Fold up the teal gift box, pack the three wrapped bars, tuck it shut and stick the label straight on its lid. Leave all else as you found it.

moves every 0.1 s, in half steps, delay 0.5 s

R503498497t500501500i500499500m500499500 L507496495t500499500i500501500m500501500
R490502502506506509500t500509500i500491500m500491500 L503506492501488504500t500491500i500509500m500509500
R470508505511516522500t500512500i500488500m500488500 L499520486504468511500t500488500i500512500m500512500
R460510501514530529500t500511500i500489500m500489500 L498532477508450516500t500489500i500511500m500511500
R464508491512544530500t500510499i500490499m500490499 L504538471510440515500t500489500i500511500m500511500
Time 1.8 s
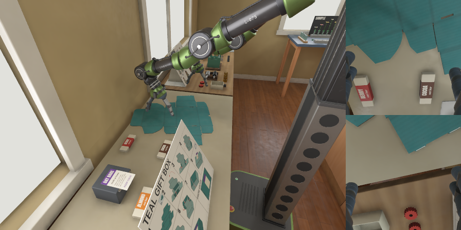C535 R544655575500600500408500539126t500425646i512574647m488574647e596570537 L482646467500600500592500461126t500575645i512426647m488426647e534550438

R475502475508554525500t500511500i500489500m500489500 L509534468512436515500t500489500i500511500m500511500
R489498461500560522500t500511500i500489500m500489500 L515528466511434513500t500489500i500511500m500511500
R500492451494562517500t500512500i500488500m500488500 L522520468513434510500t500489500i500511500m500511500
R508488443488564513500t500511500i500489500m500489500 L530512467513434506500t500489500i500511500m500511500
R513484439483562511500t500511500i500489500m500489500 L539506468516434502500t500489500i500511500m500511500
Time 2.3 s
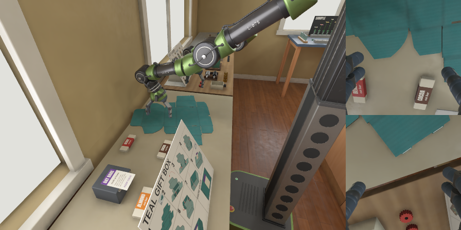C535 R538657576489599506414487549106t500438646i512561647m488561647e598572536 L481650465494600502598506480107t500563646i512439647m488439647e538558434

R517478433480562508500t500511500i500488500m500488500 L549498466517434500500t500489500i500511500m500511500
R520472430477562507500t500512500i500488500m500488500 L558488467520434496500t500489500i500512500m500512500
R518468426474560506500t500512500i500488500m500488500 L567478467520434492500t500488500i500512500m500512500
R519462424470558505500t500512500i500488500m500488500 L576468470523436489500t500488500i500512500m500512500
R521458421467556504500t500513500i500487500m500487500 L587458475525438486500t500487500i500513500m500513500
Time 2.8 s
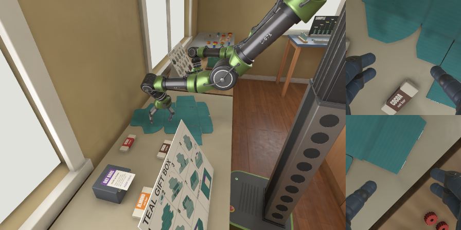C535 R536656567480597512447479582073t500455646i512544647m488544647e608580529 L484655458485599505595513530073t500546646i512455647m488455647e553575422

R523450418464554501500t500513500i500487500m500487500 L594446478526442483500t500487500i500513500m500513500
R526446414461552500500t500506498i500495499m500495499 L599436483527444481500t500495498i500504499m500504499
R526446419461544500500t500517494i500487496m500487496 L592436488527452481500t500484494i500513496m500513496
R524452430465534499500t500506498i500495498m500495498 L578444491523462482500t500495499i500504499m500504499
R518466452476522499500t500515494i500488496m500488496 L554460496516476487500t500485495i500512496m500512496
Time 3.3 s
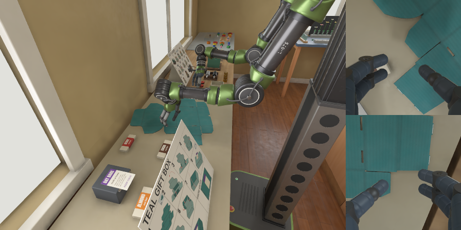C535 R540649552480598503490494599038t500472646i512527647m488527647e621587521 L497651451485598512569501573039t500529646i512472647m488472647e574587410

R509482475t500494503i500504502m500504502 L529478497t500504503i500499502m500499502
Rt500504499i500496499m500496499 L511492500t500495498i500505499m500505499
Rt500491504i500506503m500506503 Lt500508504i500495503m500495503
Lt500505502
hold
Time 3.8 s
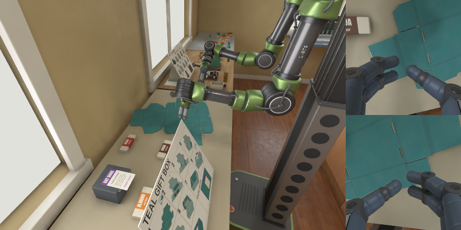C535 R544639535478597486521518596007t500489642i512513645m488513645e633591513 L515640449491597525539481590010t500513643i512486645m488486645e598593403

Li500498500m500498500
hold
R504498500 L504498499
R504498500
hold
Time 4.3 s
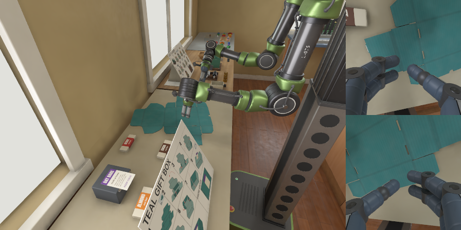C535 R545637532478596482526523594011t500486644i512514646m488514646e635591512 L519637449493596528533476591011t500514645i512486646m488486646e602593402

hold
B500499501
B498492507
B496480516
L505498502 B494467527
B492457536
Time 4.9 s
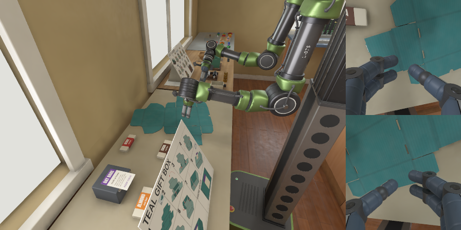C535 R545637532478596482526523594015t500484645i512516647m488516647e635591512 L519637449493596528534476591014t500516645i512484646m488484646e602593402

B491448543
B490443548
B490441549
B491443548
B492449544
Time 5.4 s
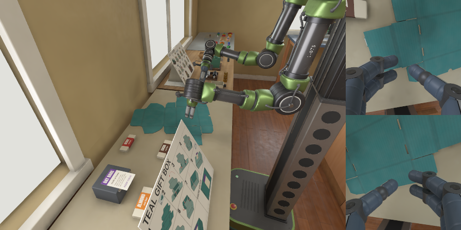C535 R545637534479596481520523595015t500484645i512516647m488516647e636592518 L524637449491596528528476593015t500516645i512484646m488484646e609593407

B492457537
B494467527
B496479517
hold
R501498492
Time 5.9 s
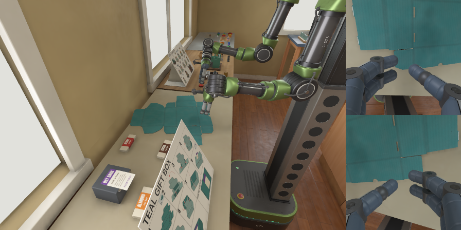C535 R548637543483596477503524597015t500484645i512516647m488516647e639591542 L542637456486596525511476597015t500516645i512484646m488484646e631593428

hold
hold
hold
hold
hold
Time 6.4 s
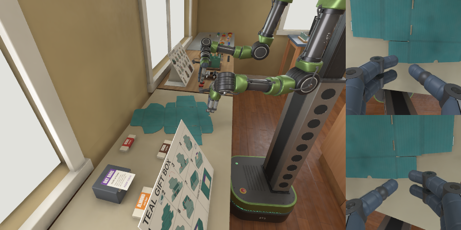C535 R547637547484596476496524597015t500484645i512516647m488516647e639591554 L548637459484596524504477597015t500516645i512484646m488484646e641593440

hold
hold
hold
R502500498 L502500498
R502510500e498510500 L502510500e498510500
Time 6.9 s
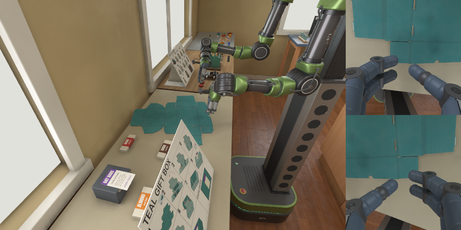C535 R547637546484596476496523597015t500484645i512516647m488516647e639592554 L548637458484596524504476597015t500516645i512484646m488484646e641593440

R504526502e498528500 L504526502e498528500
R504544502e498544500 L502544502e498544500
R502558500e498552500 L502558500e498552500
R500562500e498552500 L502562500e498552500
R500556498e498552500 L502558498e500552500
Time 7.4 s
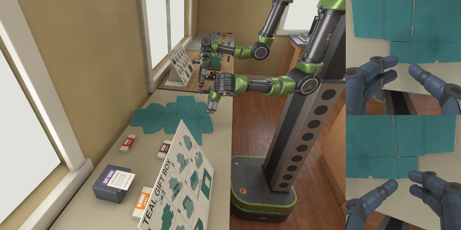C535 R547637546484596476496523597015t500484645i512516647m488516647e639592554 L547637458484596524504476597015t500516645i512484646m488484646e641593440

R502552500e498552500 L502552500e498552500
R504548500e500552500 L502548500e498552500
R504540500e498552500 L502538500e498552500
Re498536500 Le498536500
hold
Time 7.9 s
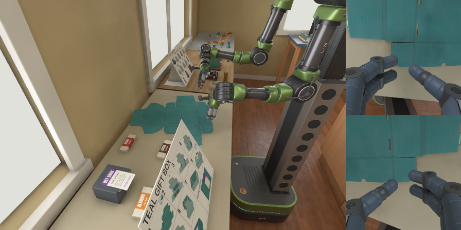C535 R547648546484596476496523597015t500484645i512516647m488516647e639600554 L548648458485596524504476597015t500516645i512484646m488484646e641601440

hold
hold
R500528502493500492500 L500528500507500491500
R498556504485498485500 L498556498513500485500
R494580504478498477500 L496582498521502477500
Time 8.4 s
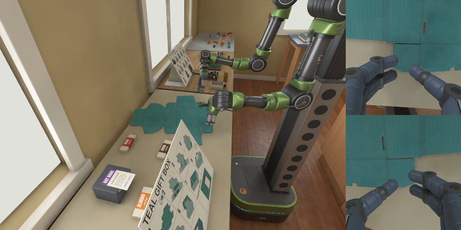C535 R547657546484596476496523597015t500484645i512516647m488516647e639611554 L548656458484596524504476597015t500516645i512484646m488484646e641612440

R492586505478498475500 L494588498521502477500
R496574504485500481500 L496576498517500481500
R500552502491500491500 L500554498509500489500
R504528502 L504528498
L504512500
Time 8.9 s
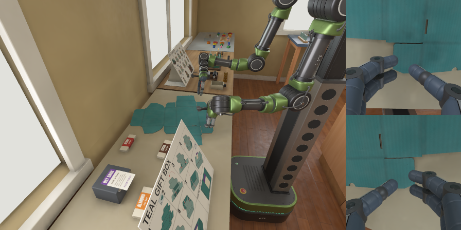C535 R547662546490595471497529596015t500484645i512516647m488516647e636611555 L547662458490595529503471596015t500516645i512484646m488484646e639612439

R504502500500500500500
hold
Li500499501m500499501
hold
R500502496 L502502504
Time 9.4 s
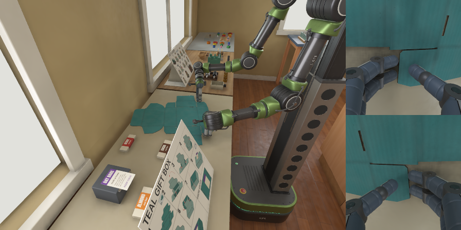C535 R546675547500593462500538593014t500484645i512515646m488515646e627608559 L547675458500593538500462593014t500516645i512485646m488485646e630611437

R501502492i500502501m500502501 L503502508
R501502486 L503504514
R501502482 L501504518i500498501m500498501
R501502480m500503501 L501504518
R503504482i500502501 L503504516
L503506514i500499501m500499501
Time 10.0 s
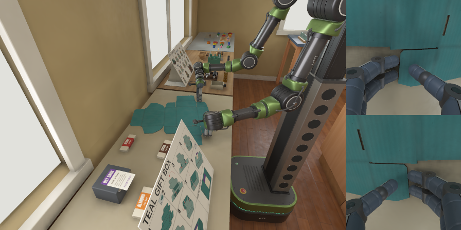C535 R547675547500593462500538593014t500484645i512514646m488514646e626608559 L547675458500593537500463593013t500516645i512486646m488486646e629611437

Rm500498500 Li500501501m500501501
R501504490i500497500m500497500 L503506510
R501498492i500496500m500496500 L503500508i500504500m500503500
R501492492i500495500m500495500 L503492508m500504500
R503482490i500494499m500494499 L503484508i500506499m500506499
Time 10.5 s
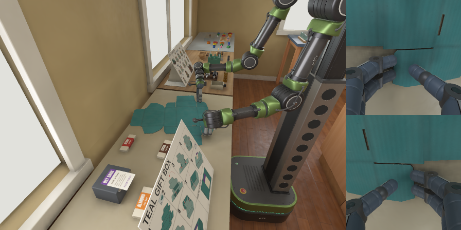C535 R547675545500593463500537593018t500484645i512518647m488519647e627608558 L547675460500593537500463593017t500516645i512482647m488482647e630611438

R503474488i500493499m500493499 L503474510i500507499m500507499
R505462484i500491498m500491498 L505464514i500509498
R505458478i500490497m500490497 L505458522i500510497m500510497
R504458470i500488496m500488496 L506458530i500512497m500512497
R504464464i500487496m500487496 L504462536i500513496m500513496
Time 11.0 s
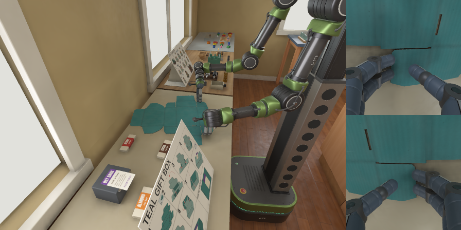C535 R546674544500593463500537593019t500484645i512520648m488520648e627608558 L547674461500593537500463593019t500516645i512480648m488480648e630612438

R503472460i500486495m500486495 L505472540i500515495m500515495
R504484462i500486495m500486495 L504484538i500516495m500516495
R504496470i500488496m500488496 L504496530i500514495m500514496
R504508494502500500500m500494499 L505508508500500498500
R504516528512500499500i500501501m500500502 L504518474490500499500i500501501m500501501
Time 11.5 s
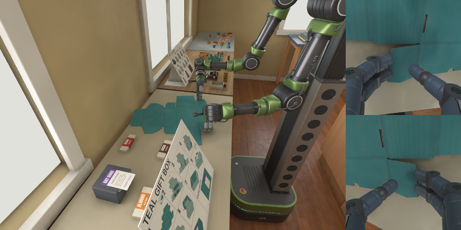C535 R546666542500593464500536593021t500484645i512522649m488522649e629609556 L546667463500593536500464593021t500516645i512478649m488478649e632612438

R503534550522500501500i500505503m500505504 L505536452478500499500i500496503m500496503
R504556554530500500500i500508505m500508505 L505558448470500500500i500493504m500493504
R505564540532500500500i500508503m500508504 L506566462468500500500i500492504m500492504
R503558520532500500500i500507502m500506502 L503558480468500500500i500493503m500493503
R502540504526500500500 L504540494474500500500i500494501m500494501
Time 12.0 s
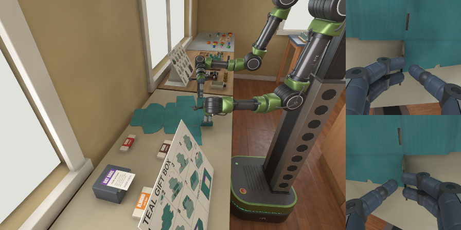C535 R546661537500593464500536593004t500484645i512504641m488504641e630609555 L546661468500593536500464593003t500516645i512496642m488496642e632612439

R502522494m500503500 L502522504
R503510490 L503510510t500501500i500498500m500498500
R503504484 L501504516
R503500484 L501500516
Rt500499501
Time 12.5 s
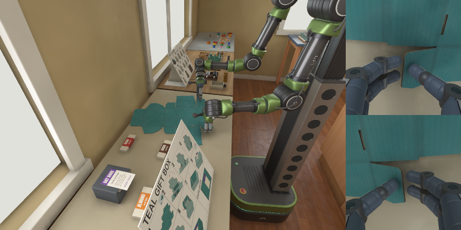C535 R546671546500598481500519598011t500484645i512512646m488512646e630610555 L547671459500598520500480598010t500516645i512489646m488489646e632612439

R502492494 L502492506
R502484496i500499500m500499500 L502484504
R501472490t500501500 L503472508
R501458482m500498500 L503458516
R502450472 L502450528i500502499m500502499
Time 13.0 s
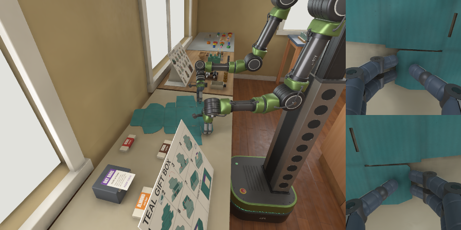C535 R547675544500599490500510599015t500484645i512516646m488516647e631610554 L547675461500599511500489599015t500517645i512484647m488484647e632612440

R501446460i500496499m500495499 L503448540i500504499
R503452448i500494499 L502452554m500506498
R502462436496500500500i500492498m500492497 L502462564504500500500i500508498m500508498
R503478428490498501500i500490498m500490497 L503476574508500499500i500511497m500510497
R503496422486498499500i500489497m500488497 L501496578516500499500i500512497m500512497
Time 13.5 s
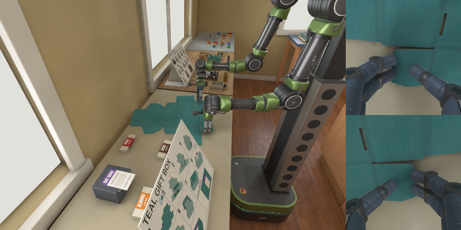C535 R547672543500599490500510599018t500483646i512518647m488518647e632610553 L547672462500599510500490599017t500517645i512482647m488482647e633612440

R501518424480500497500i500491498m500490498 L501518576522502499500i500512497m500512497
R502534434474500498500i500497500m500496500 L502536568526500498500i500505500m500505500
R502540446470500500500i500503502m500502502 L502542556528500500500i500498502m500498502
R503544454470500500500i500507503m500506503 L503544546530500500500i500494504m500494504
R504546462472500500500i500509504m500508504 L502544536528500500500i500491505m500491505
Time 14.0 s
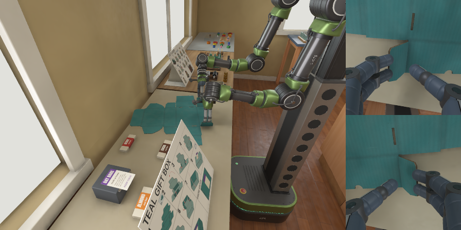C535 R547659532499599490500510599019t500484646i512519647m488520647e633610551 L547660473499599510499490599021t500517645i512479647m488479647e632612441

R502542470478500501500i500506502m500507503 L502540528522500501500i500492503m500493502
R503534480486500501500i500504501m500506502 L503534520514500501500i500493502
R503524488 L503526514i500494501
R504514494m500504500 L503516508
R502508496
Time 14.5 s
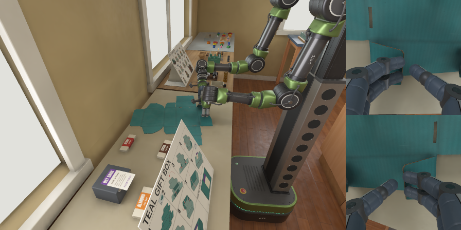C535 R547665518500596473500527596008t500484646i512509645m488509645e633610550 L547666487500596527500473596008t500517645i512492644m488492644e632612442

Li500497501
hold
R502502500
Ri500501500
hold
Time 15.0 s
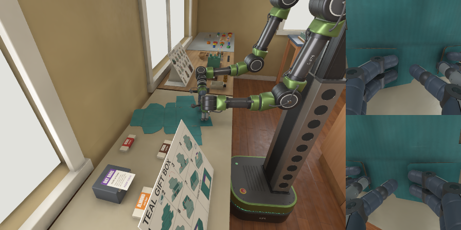C535 R547672513500593463500537593015t500484646i512515647m488515647e631610550 L547672492500593537500463593015t500517645i512484647m488485646e631612442

hold
R503482508505500508500t500492500i500510501m500510501 L504482494494500506500t500509500i500488501m500490500
R505460516511502513500t500487499i500517500m500517500 L505460484489500513500t500512500i500482500m500487500
R506430526520502523500t500489500i500513500m500518500 L506432474481498521500i500481500
R510416535526502526500i500506500m500514500 L510416463476496528500i500486499
R511422547532504530500m500506500 L513422451468494530500i500499500m500497500
R512442557538508528500t500499500i500499500m500497500 L512440443462494529500i500506500
R512468559540508523500m500494500 L512468441459492523500
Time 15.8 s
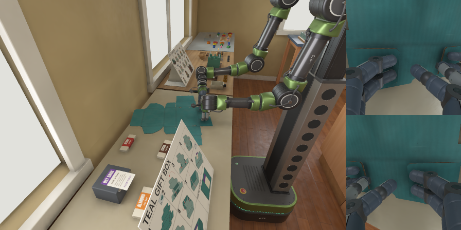C535 R546671514498593464499536593023t500480646i512519647m488520647e632610550 L547671491498593536501464593024t500521645i512479647m488481646e631612442

R510486555537508518500m500494500 L508488445463492516500i500505500
R506496538525506510500m500496500 L506498462475494510500
hold
hold
hold
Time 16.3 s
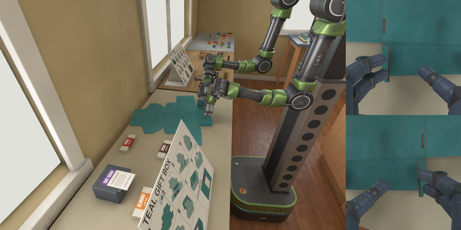C535 R548656524478597486497514599043t500471646i512529647m488533647e644612550 L548656481478597514503486599041t500529645i512469647m488472646e643612440

hold
hold
hold
L502498502
hold
hold
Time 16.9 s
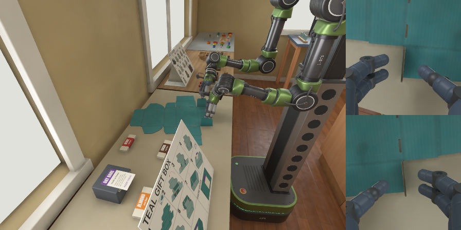C535 R549655530472596500500500600040t500471646i512528647m488528647e650612550 L549656475473596500500500600040t500529645i512472647m488472646e648612439

hold
R500518500t500505500i500496500m500496500 L500518500t500496500i500505500m500504500
R500536498i500495500m500495500 L500538500t500495500m500505500
R500552498t500506500i500495500m500495500 L500552500i500505500
R500554498t500506500i500495500m500495500 L502554500t500496500i500505500m500505500
R502544500t500506500i500495500m500495500 L502544500t500496500i500505500m500505500
R502528500t500506500i500495500m500495500 L504530500t500496500i500505500
R502514500t500506500i500495500m500495500 L502514500t500496500i500505500m500505500
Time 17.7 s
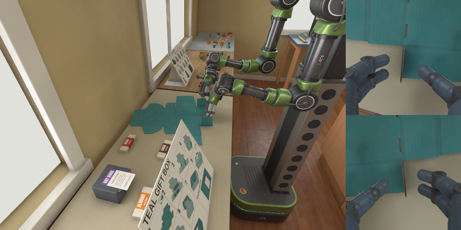C535 R548657530473596500500500600036t500473646i512527647m488527647e650612550 L548657475473596500500500600036t500527645i512474647m488473646e648612439

Rt500506500i500495500m500495500 Lt500496500i500505500m500505500
Rt500506500i500495500m500495500 Lt500496500i500505500
Rt500506500i500495500m500495500 Lt500496500i500505500m500505500
Rt500506500i500495500m500495500 Lt500496500i500505500m500505500
Rt500506500i500495500m500495500 Lt500496500i500505500m500505500
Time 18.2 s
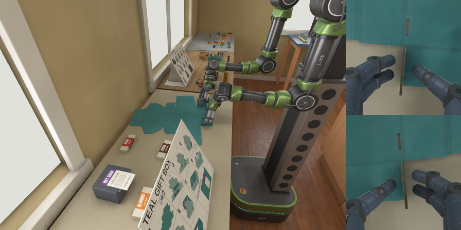C535 R548666530473596500500500600020t500482646i512519647m488519647e650612550 L548667475473596500500500600023t500521645i512481647m488480646e648612439

Rt500505500i500495500m500495500 Lt500496500i500506500m500505500
Ri500495500m500495500 Lt500496500i500506500m500505500
Rt500506497i500495498m500495498 Lt500496500i500506500m500505500
Rt500519489i500486493m500486493 Lt500496500m500505500
Rt500529479i500478487m500478487 Lt500495498i500505498m500504499
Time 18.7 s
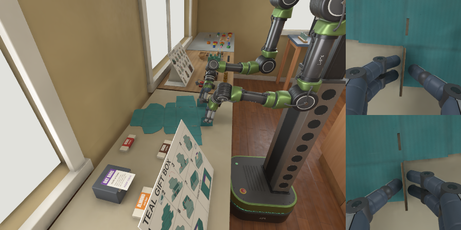C535 R548667530472596500500500600004t500491646i512512647m488512647e650612550 L548667475473596500500500600010t500515645i512488647m488487647e648612439

Rt500531478i500475486m500475486 Lt500483491i500515492m500512493
Lt500473482i500523486m500521487
Rt500529480 Lt500470480i500526484m500523486
Lm500523487
R508498499 L506498500
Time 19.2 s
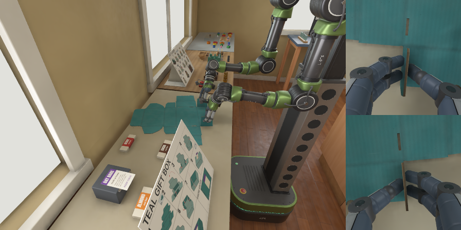C535 R548667530472596500500500600000t500495645i512509647m488509646e650612550 L548667475473596500500500600000t500511646i512493648m488493647e648612439

R516498501 L514498501
R530498500500502500500 L526500500500502500500
R544498499 L538500500500504500500
R558498498500504500500 L548498499
R568500500500506500500 L558498500502506500500
